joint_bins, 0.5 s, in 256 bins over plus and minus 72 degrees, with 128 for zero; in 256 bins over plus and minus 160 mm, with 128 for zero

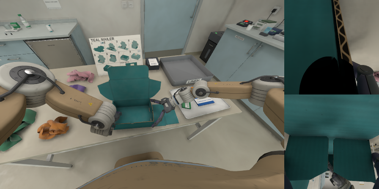R joints 70 47 -102 97 -25 17 -40, 371 -112 35, 2 79 -61, -100 3 0, 126, tips 0 -90 136, 0 83 140. L joints 91 -3 -129 108 -68 -52 111, 419 106 20, 66 -3 -75, 8 100 3, 5, tips 0 12 146, 0 -9 146. Torso joints 496. Base. Head -10 50. Camera 96 -15 560, 63 -11 -77, -17 -99 0

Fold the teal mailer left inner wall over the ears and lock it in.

128 128 128 128 128 128 128 255 128 128 128 128 128 128 127 128 127 126 130 127 126 0 128 128 128 128 128 128 128 128 128 128 128 128
